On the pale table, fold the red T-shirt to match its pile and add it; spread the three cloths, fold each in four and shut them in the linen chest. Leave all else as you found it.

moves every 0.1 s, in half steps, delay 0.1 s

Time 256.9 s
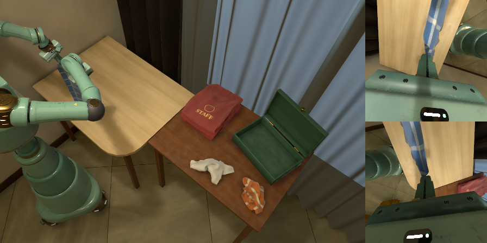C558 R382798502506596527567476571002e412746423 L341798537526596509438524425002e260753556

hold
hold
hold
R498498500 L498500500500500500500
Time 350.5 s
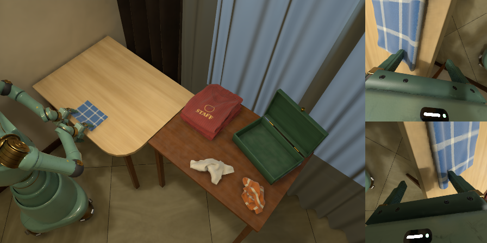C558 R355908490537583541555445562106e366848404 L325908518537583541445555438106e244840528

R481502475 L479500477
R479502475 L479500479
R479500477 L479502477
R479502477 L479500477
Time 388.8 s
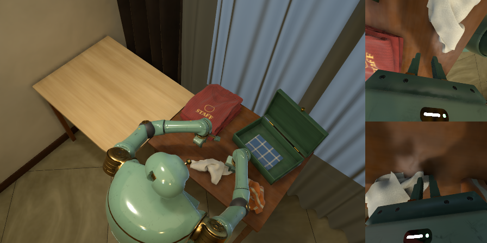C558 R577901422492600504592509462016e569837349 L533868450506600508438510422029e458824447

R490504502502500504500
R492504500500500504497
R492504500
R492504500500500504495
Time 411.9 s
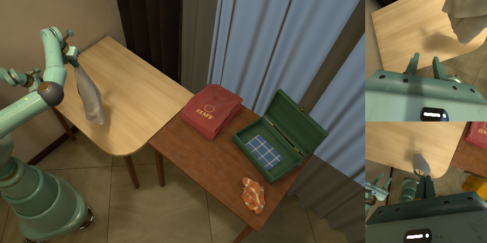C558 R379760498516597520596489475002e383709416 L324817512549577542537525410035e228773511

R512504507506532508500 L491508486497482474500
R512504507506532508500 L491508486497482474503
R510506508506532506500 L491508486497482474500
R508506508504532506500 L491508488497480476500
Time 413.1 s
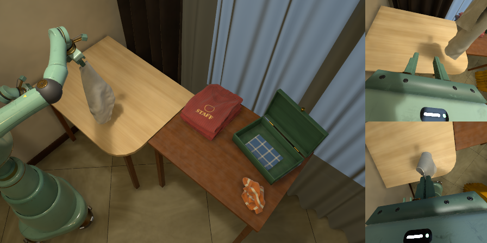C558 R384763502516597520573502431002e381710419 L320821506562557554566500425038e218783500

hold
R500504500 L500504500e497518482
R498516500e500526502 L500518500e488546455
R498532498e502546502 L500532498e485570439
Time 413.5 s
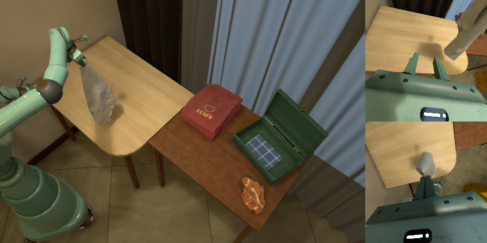C558 R384765502516597521573503432002e381712419 L320822506562558554566500425038e216787495

R500544498e504558502 L500544498e487578433
R500554500e504562502 L498554500e489576430
R500552500e502556502 L498552500e493568440
R500542500e502548502 L498542500e498560454
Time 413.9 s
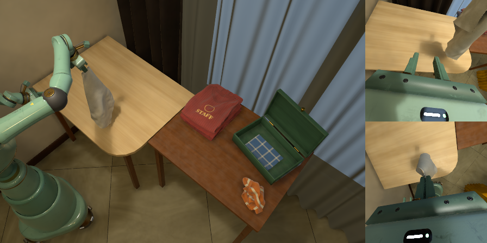C558 R384775502516597520573502432002e382722419 L320832506562558554566500425038e214800485

R500540498e502548502 L500540500e500558458
R500542498e502548502 L500540500e502558456
R500542498e502548502 L500540498e504556454
R500540500e502548502 L500540498e506554450
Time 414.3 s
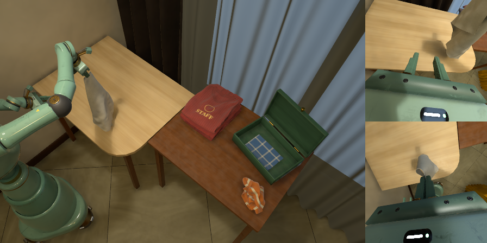C558 R384785502516597520573502432002e383735419 L320842506562558554566500425038e214815473

R500536500e502544502 L498538500e507554446
R500524498e504538502 L498526500e511554443
R500508498e502522502 L500510500e514534449
Le508510468
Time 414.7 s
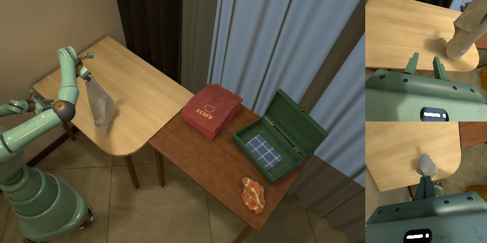C558 R384791502516597521573502432002e383742419 L320848506562558553566500424038e215824464

hold
L498502498500498500500
R498502500
hold
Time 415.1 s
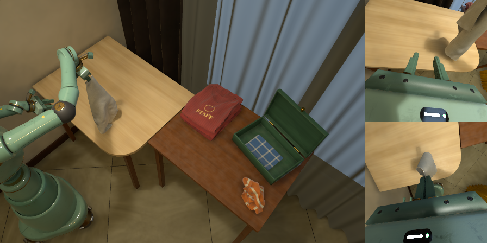C558 R384790502516597521573502432002e384743419 L320848506561557554566500425038e216825459

R498502500500502500500
R494508502500506502500
R488518507500510504500
R483528513500516504500
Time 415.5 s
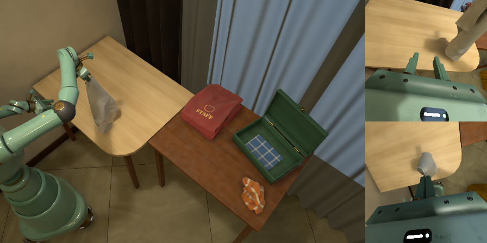C558 R383793503515597520570503429002e383744420 L320848506561557554566500425038e216825459

R479534515500520504500
R475534515502522506500
R475530515502522506500
R475528517500520506500
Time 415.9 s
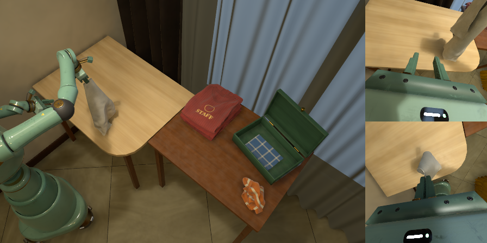C558 R378800506515597518558506419002e379747425 L320848506561557554566500425038e216826459

R475526519500520506500
R473524519502522504500
R473520517504522504500
R471518517502520504500
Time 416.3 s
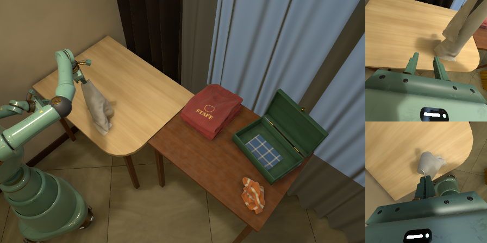C558 R372805510514598517544509411002e375749430 L320848506561557554566500425038e216826459

R471518517502520504500
R469516517502522504500
R469514517502522506500
R469514517502520506500
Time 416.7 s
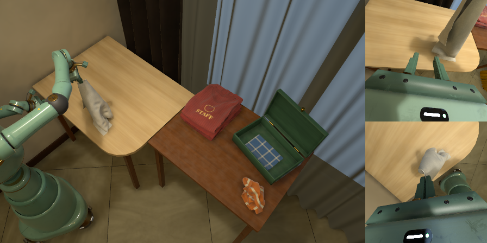C558 R366809514513598516529512405002e370751434 L320848506561557554566500425038e216825459

R471512517502520504500
R477506513502516502500
R484502509502508502500
L500498500
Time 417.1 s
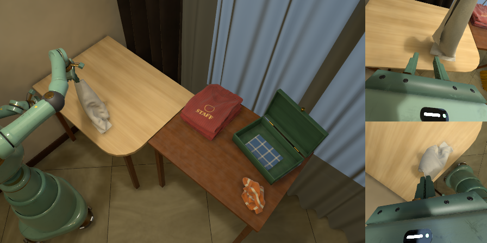C558 R361811518513598516518513402002e365751438 L320848506561557554566500425038e216825459

hold
hold
R500498500500502500500
hold
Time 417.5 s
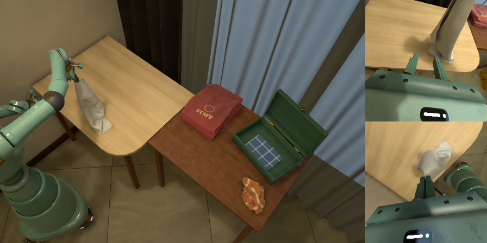C558 R361811518513598516517514402002e365751438 L320848506561557554566500425038e216826459

hold
hold
hold
hold
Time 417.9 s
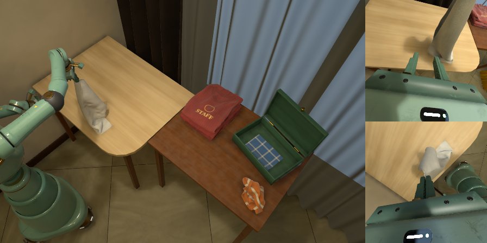C558 R361811518513598516517514402002e365751438 L320848506561557554566500425038e216825459

hold
hold
hold
hold
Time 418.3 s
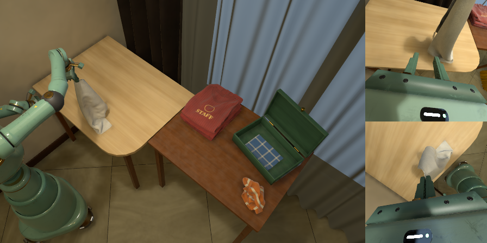C558 R361811518513598516517514402002e365751438 L320848506561557554566500425038e216825459

hold
hold
hold
hold
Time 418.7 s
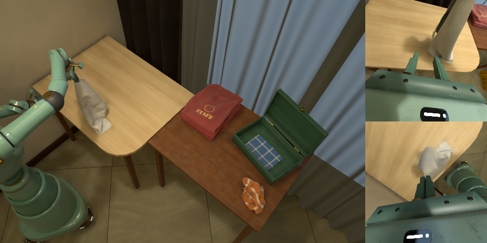C558 R361811518513598516517514402002e365751438 L320848506561557554566500425038e216825459

hold
hold
hold
hold
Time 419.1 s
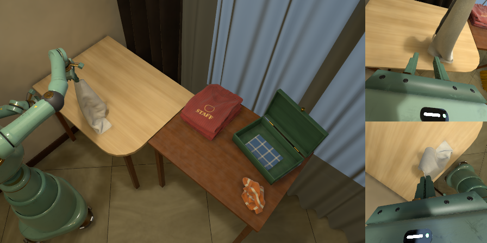C558 R361811518513598516517514402002e365751438 L320848506561557554566500425038e216825459

hold
hold
hold
hold
hold
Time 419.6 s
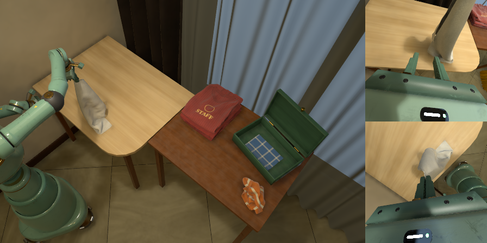C558 R361811518513598516517514402002e365751438 L320848506561557554566500425038e216825459

hold
hold
hold
hold
hold
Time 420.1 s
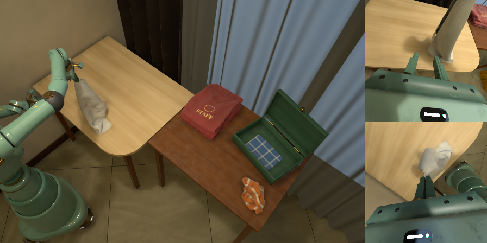C558 R361811518513598516517514402002e365751438 L320848506561557554566500425038e216825459

hold
hold
hold
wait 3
R496500502 L502504504502502500500
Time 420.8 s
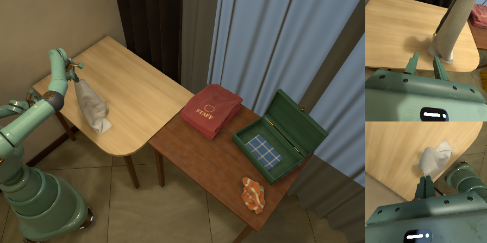C558 R361811518513598516517514402002e365751438 L320848506561557554566500425038e216825459

R494500504 L506510510502502498500
R490500508500502500500 L511518516502502496500
R488500511 L515524521504504496500
R487502513502504500500 L517526523504506496500
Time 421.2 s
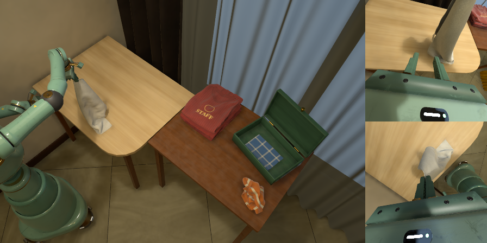C558 R360811519513598516516513402002e364752439 L322850508563556554565500424038e217825461

R485502513502504500500 L517526523504506496497
R487500513 L517526521504504496500
R487500513500502500500 L517526523504504496500
R486500511500504500500 L517526521502506496500
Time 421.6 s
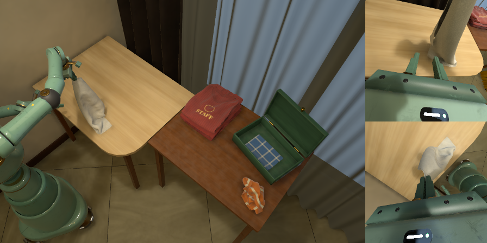C558 R357811522513598516514514402002e359752442 L326857514567552553562500422035e220825467

R487502513502504500500 L517526523504506496500
R487502513502504500500 L517526523504506496500
R486500511 L517524521502504496500
R490500508500502500500 L511520516502504496500
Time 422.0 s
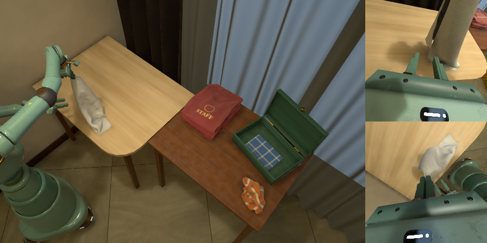C558 R354812525513598516511515402002e354753444 L330863520571548552559500419035e223825471

R492500506 L508514510
hold
L500500502
hold
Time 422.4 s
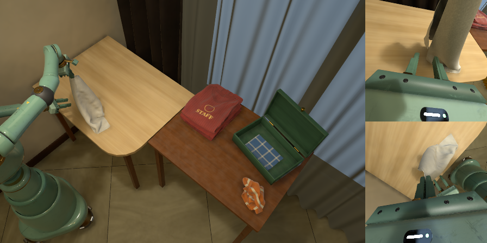C558 R352812526513598516511515402002e352753445 L332866522572547551558500418035e224825472

hold
hold
hold
hold
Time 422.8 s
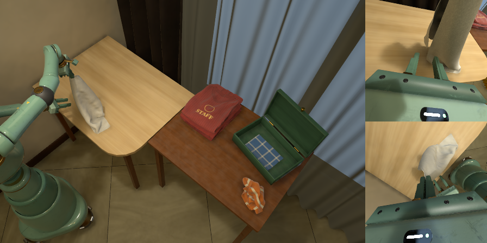C558 R352812526513598516511515402002e352753445 L331866522572547551558500418035e224824472

L500500498
hold
hold
hold
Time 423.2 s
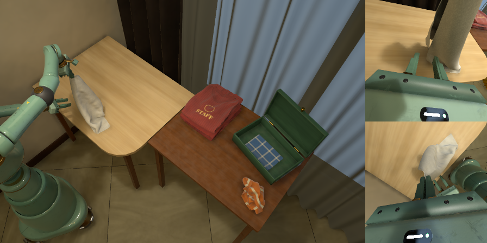C558 R352812526513598516511515402002e352753445 L332866522572547551558500418035e224825472

hold
hold
hold
hold
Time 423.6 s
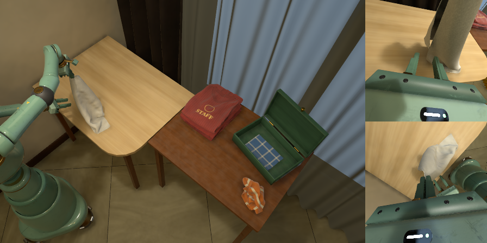C558 R352812526513598516511515402002e352753445 L332866522572547551558500418035e224825472

hold
hold
R500498500500500502500 L500498502
R500498500500500506500 L500496504500502500500
R498500500500500508500 L502496506500504500500
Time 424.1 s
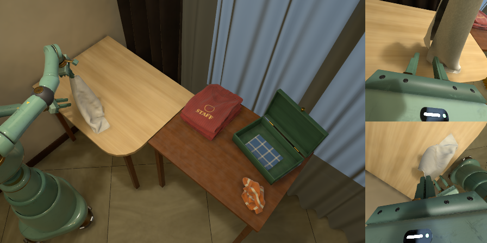C558 R353812526512598516511515402002e352753445 L332865522572547551558500418035e224824472

R498500500498502510500 L502496506500504502500
R498500500499502512500 L502496506500504502500
R498498500499500512500 L500494508500504502500
R500498500499500514500 L502494508498504502500
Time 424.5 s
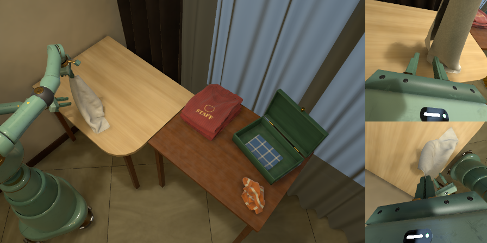C558 R352812526504599515509515402002e352754446 L332865523573548549555501417035e224824476

R500498500499500512500 L502494506
R498498502501500512500 L502496508500504502500
R498498500499500512500 L502494508
R498500500498500510500 L500496506498504500500
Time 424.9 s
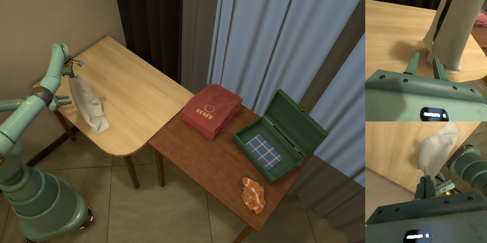C558 R352812527493599514508515401002e349754447 L333863526574549547553501415035e224822481

R500500500500500506500 L500498502
hold
hold
hold
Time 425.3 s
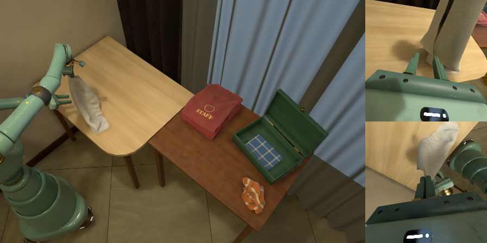C558 R352812527491599514507515401002e348755447 L333863526574550545552500415035e223821482

hold
hold
hold
hold
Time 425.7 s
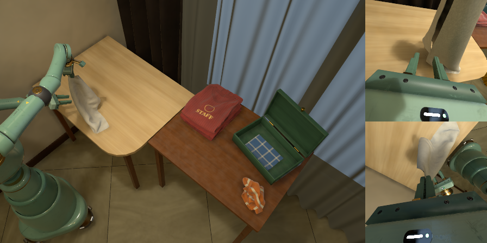C558 R352812527491599514507515401002e348755447 L333863526574550545552500415035e223821482

hold
hold
hold
hold
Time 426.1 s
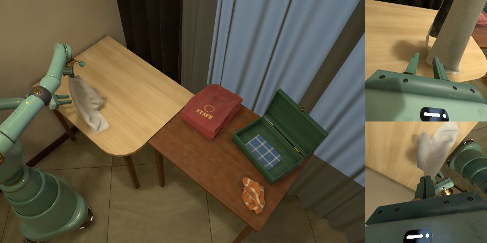C558 R352812527491599514507515401002e348755447 L333863526574549545552500415035e224821482

hold
hold
hold
hold
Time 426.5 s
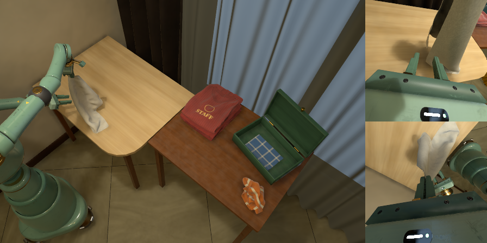C558 R352812527491599514507515401002e348755447 L333863526574549545552500415035e224821482

hold
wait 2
L504500506
L509502512
L515504517
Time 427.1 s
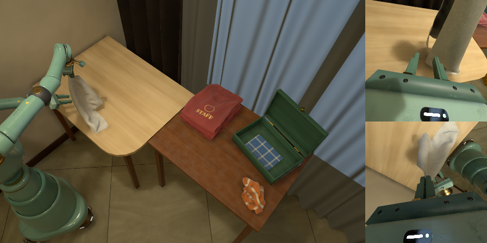C558 R352812527491599514507515401002e348755447 L334864527574549545552500415035e225821483

L519506523500502502500
L521508523
L519508521
L517506517
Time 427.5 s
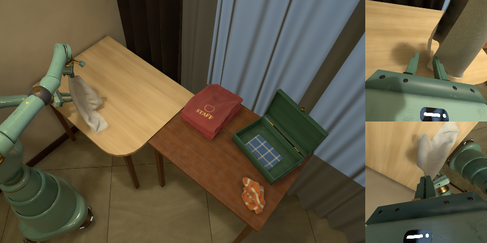C558 R352812527491599514507515401002e348755447 L338865532574550545551501414035e230820487

L515504513
L514504509
L516506505
L518506503
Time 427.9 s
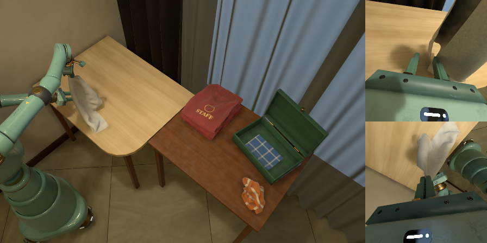C558 R352812527491599514507515401002e348755447 L341867535574550545551501414035e234819488

L520504501500498500500e524498501
L518506503500496500500
L518508509500494500500
L519508511500492500500
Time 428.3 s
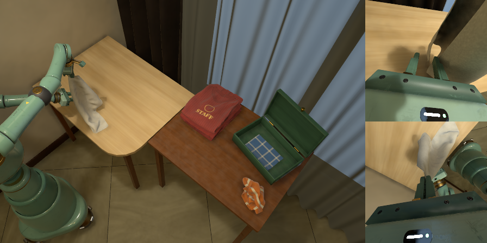C558 R352812527491599514507515401002e348755447 L346868536573550546553500415035e241819487

L519508513500492500500
L519508515500494500500
L517508515500494500500
L513508511500494500500
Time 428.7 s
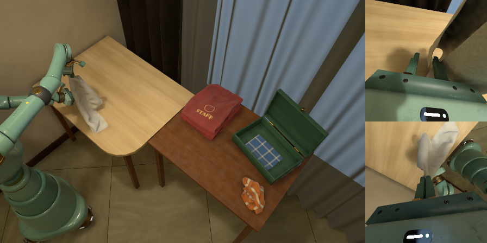C558 R352812527491599514507515401002e348755447 L350870539571550550557500418035e247818485

L510504510
L504502504500498500500
hold
hold
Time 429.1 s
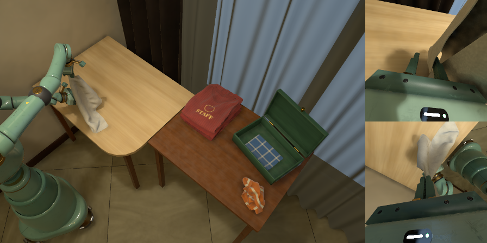C558 R352812527491599514507515401002e348755447 L352871540570550551559500419035e252817484

L500498500
hold
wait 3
L498500496500500500495
L496500492500500500485
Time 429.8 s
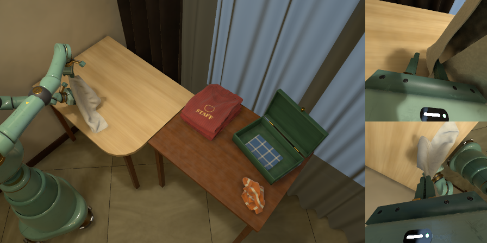C558 R352812527491599514507515401002e348755447 L352871541570550551559500419035e252817484

L493498488
L493498486500500500488
L495498484
L497500486500500500495
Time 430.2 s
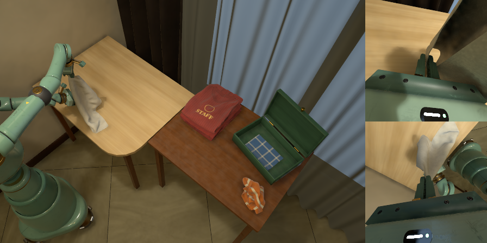C558 R352812527491599514507515401002e348755447 L351871538570550551559500419006e250818482

L500500490
L500500494
hold
L500498498
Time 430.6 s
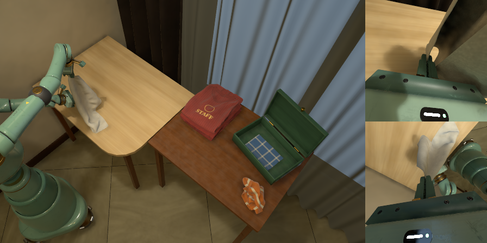C558 R352812527491599514507515401002e348755447 L350871536570550551559500419002e249819481

hold
hold
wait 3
R500498498500496498500 L496494502498500502500
R502496496500488496500 L492490504496502506500
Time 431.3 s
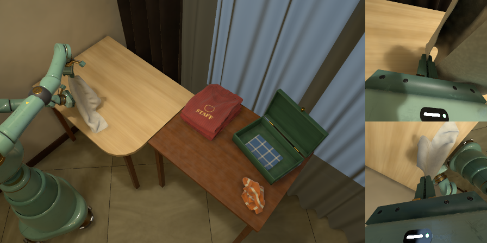C558 R352812527491599514507515401002e348755447 L350871536570550551559500419002e249819481

R506494494498480492500 L486484507494504508500
R508492490498474490500 L482480507494506510500
R508492490500472490500 L482478507493506512500
R511492487500470490500 L482476507491508512500
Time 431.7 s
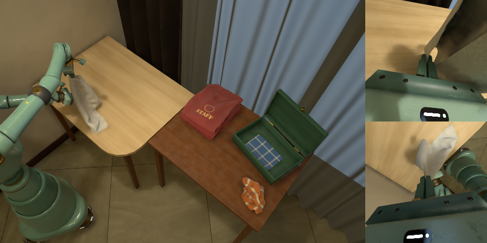C558 R353811526494599512522513403002e349754447 L348868537568556548557501418002e245818487

R511492487498470490500 L482474505491508512500
R511492487497470488500 L482474505493506512500
R509492486499470488500 L484472505493506512500
R511492485500470490500 L486470503493508512500e488476539
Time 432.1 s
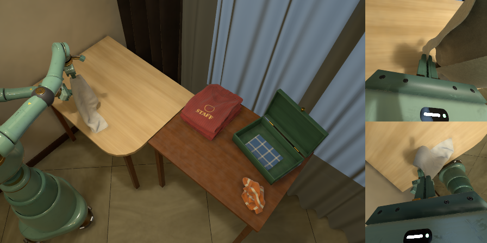C558 R356809523500599510543510410002e353754445 L344863539564564541553501415002e240815495

R513490485498472490500 L488470499493508512500
R511490485498470490500e521488487 L488470499491506512500
R511492485500470490500 L490468498491506512500
R513492483500470490500 L494468496493508514500
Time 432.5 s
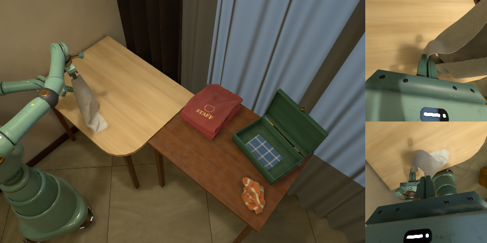C558 R358807520506599510565504424002e360752441 L340856539559573533549500413002e238809503

R513490483498470492500 L496466496495514514500
R513490481496470496500 L496464494497518512500
R513490481496470496500 L496462492497520512500
R513490479498470496500 L496460492497522514500
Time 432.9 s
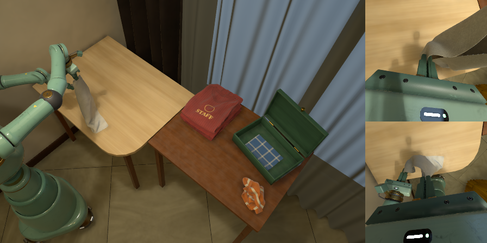C558 R361806517509599510579500439002e364751439 L339850538555579526541501409002e238806507

R517490477498468498500 L496458492497522514500
R517490477498468498500 L496458492497520514500
R517490477498470496500 L498458492497520514500
R515490477496470496500 L496456492497520514500
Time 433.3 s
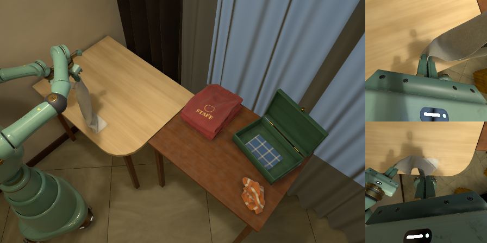C558 R365804512508599511591497459002e369752435 L338841536550585516526503403002e240800512

R515490475496468496500 L494456492497522514500
R515490475498468498500 L494456492497522512500
R515490475498470498500 L496458492497520512500
R513492475496470496500 L496458490497520514500
